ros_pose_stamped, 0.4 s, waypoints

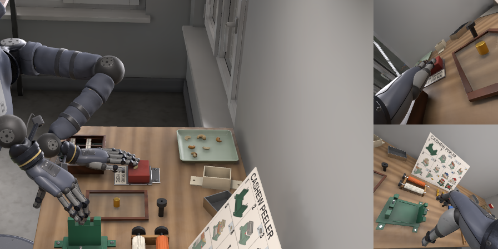R 503 -404 215, 0 0 -100, 100 0 0, 96, tips 15 -12 123, 21 106 124, 4 106 125, -13 107 122, -28 104 102. L 466 29 -12, 35 18 -92, -81 -44 -39, 30, tips 56 -104 74, 27 -145 95, 4 -153 102, -18 -145 97, -40 -123 85. Base. Camera 988 -1451 1121, -17 85 -51, 97 23 6
right_pose: {position: {x: 0.5030, y: -0.4036, z: 0.2146}, orientation: {x: 0.707, y: 0.707, z: -0.002, w: 0.000}}
right_gripper: {position: 0.0960}
right_thumb: {thumb_x: 0.0150, thumb_y: -0.0120, thumb_z: 0.1231}
right_index: {index_x: 0.0211, index_y: 0.1056, index_z: 0.1242}
right_middle: {middle_x: 0.0040, middle_y: 0.1063, middle_z: 0.1253}
right_ring: {ring_x: -0.0125, ring_y: 0.1067, ring_z: 0.1216}
right_little: {little_x: -0.0281, little_y: 0.1044, little_z: 0.1022}
left_pose: {position: {x: 0.4656, y: 0.0292, z: -0.0123}, orientation: {x: -0.842, y: 0.500, z: -0.105, w: 0.171}}
left_gripper: {position: 0.0301}
left_thumb: {thumb_x: 0.0559, thumb_y: -0.1039, thumb_z: 0.0744}
left_index: {index_x: 0.0266, index_y: -0.1449, index_z: 0.0950}
left_middle: {middle_x: 0.0042, middle_y: -0.1531, middle_z: 0.1021}
left_ring: {ring_x: -0.0178, ring_y: -0.1449, ring_z: 0.0973}
left_little: {little_x: -0.0398, little_y: -0.1226, little_z: 0.0850}
base: {forward: 0.0000, left: 0.0000, turn_left: 0.000}

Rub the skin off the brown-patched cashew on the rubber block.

right_pose: {position: {x: 0.5031, y: -0.4035, z: 0.2147}, orientation: {x: 0.707, y: 0.707, z: -0.001, w: 0.001}}
left_pose: {position: {x: 0.4702, y: 0.0322, z: -0.0145}, orientation: {x: -0.843, y: 0.501, z: -0.103, w: 0.169}}
left_gripper: {position: 0.0290}
left_thumb: {thumb_x: 0.0558, thumb_y: -0.1041, thumb_z: 0.0745}
left_index: {index_x: 0.0266, index_y: -0.1424, index_z: 0.0984}
left_middle: {middle_x: 0.0043, middle_y: -0.1532, middle_z: 0.1019}
left_ring: {ring_x: -0.0179, ring_y: -0.1449, ring_z: 0.0973}
left_little: {little_x: -0.0398, little_y: -0.1227, little_z: 0.0849}
